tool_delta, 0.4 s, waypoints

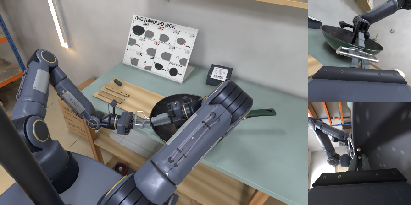R 6 663 613, -93 35 -5, 35 94 -1, 14. L -24 678 611, 100 1 -10, -9 -26 -96, 7. Base. Camera 746, 0 67 74, 100 0 0

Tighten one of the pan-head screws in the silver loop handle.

R499500498499500394500 L500500501500500500498 B500500500
